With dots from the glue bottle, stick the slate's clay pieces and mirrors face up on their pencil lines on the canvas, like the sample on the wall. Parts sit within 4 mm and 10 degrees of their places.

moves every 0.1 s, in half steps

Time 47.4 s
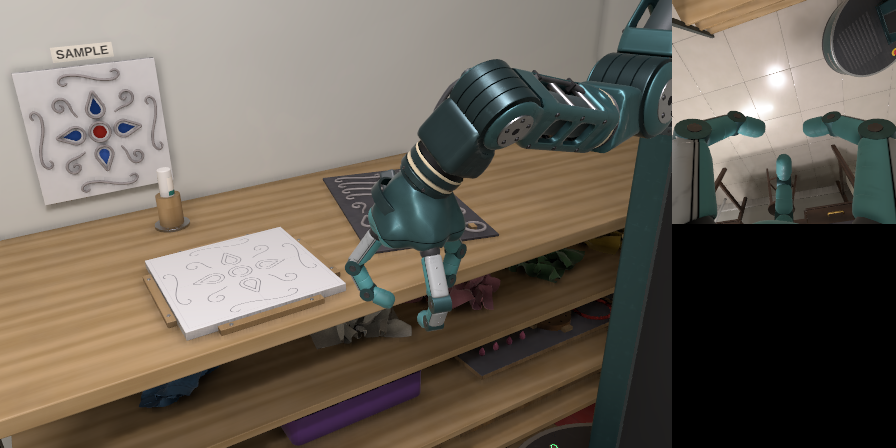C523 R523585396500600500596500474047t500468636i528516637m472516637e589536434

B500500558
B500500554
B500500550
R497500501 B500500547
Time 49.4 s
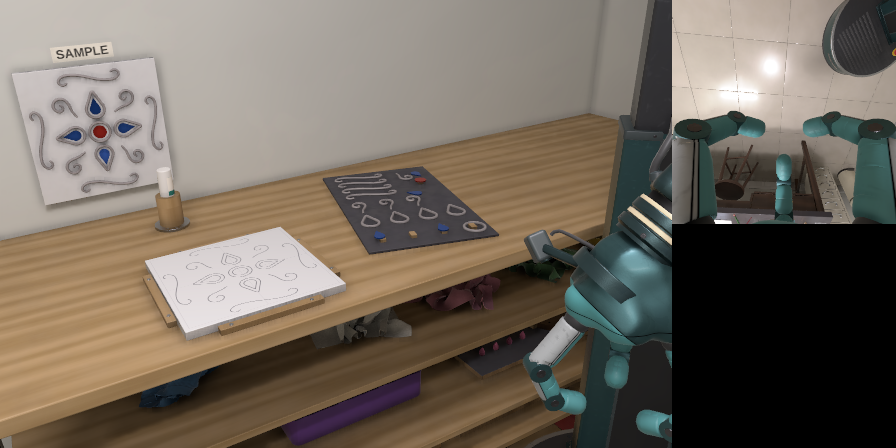C523 R556585358500600500600500505047t500468636i528516637m472516637e607536414

B526499460
R497500501 B529499456
B533499451
B536498445
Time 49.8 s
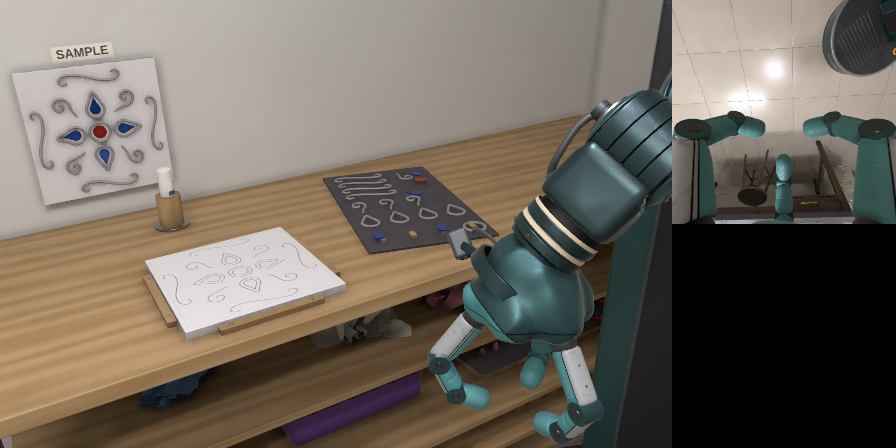C523 R535585359500600500600500491047t500468636i528516637m472516637e593536408

R498502499 B539498439
B542497436
B545497433
B548497429
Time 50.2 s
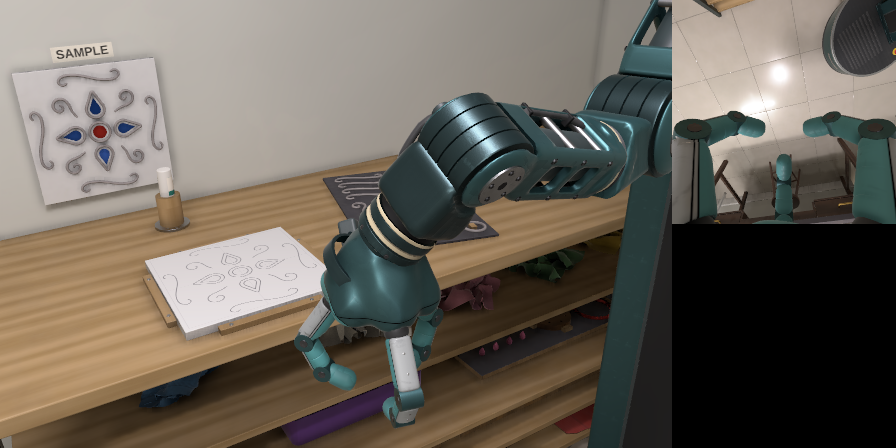C523 R505585366500600500596500472047t500468636i528516637m472516637e572536403

B550497426
B551496423
R497500501 B553496419
B554496419
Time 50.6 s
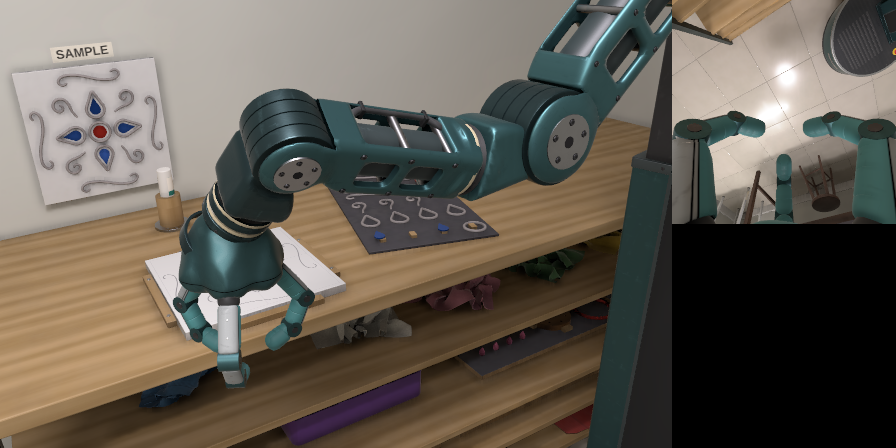C523 R472585381500600500587500450047t500468636i528516637m472516637e545536402

B554495419
B555495416
B556495417
B556495419
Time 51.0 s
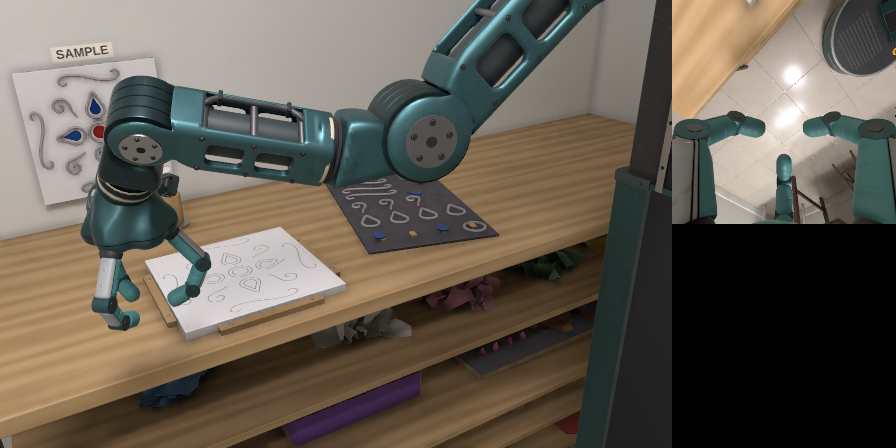C523 R441585407500600500571500430047t500468636i528516637m472516637e517536408

B555495418
B554495420
B553495421
B552496424
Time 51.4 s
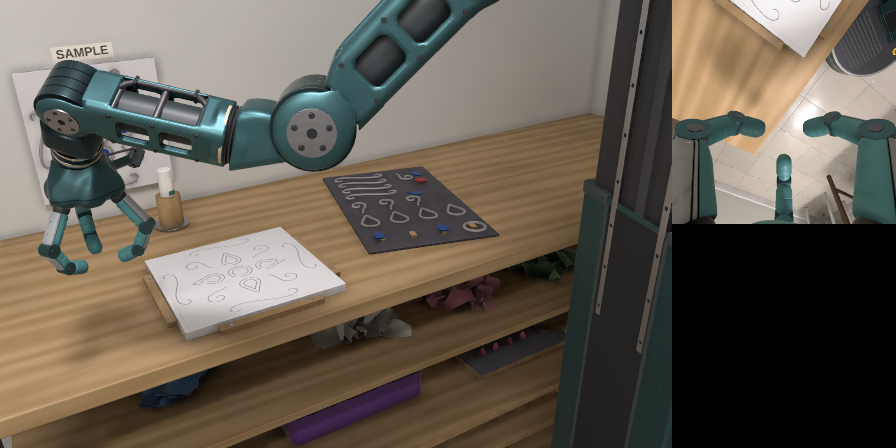C523 R417585439500600500551500414047t500468636i528516637m472516637e492536420

B550496427
B548496428
B545496432
B543496437
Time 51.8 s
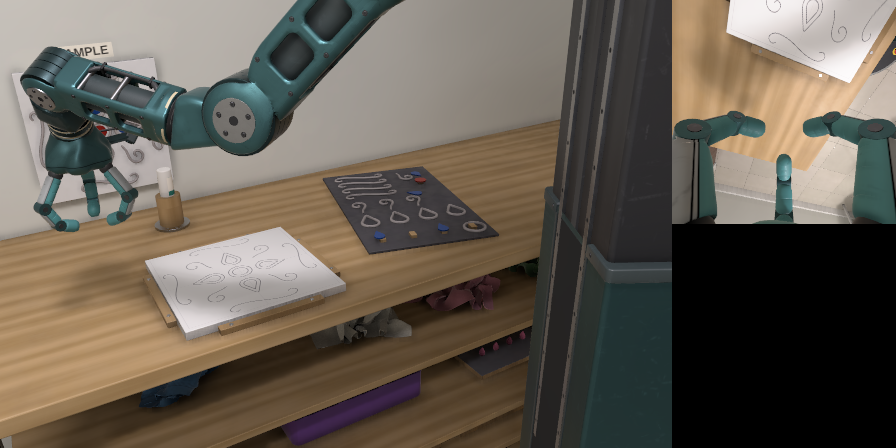C523 R404585471500600500531500405047t500468636i528516637m472516637e472536436

B540497442
B537497447
B533497453
R503498499 B530498458
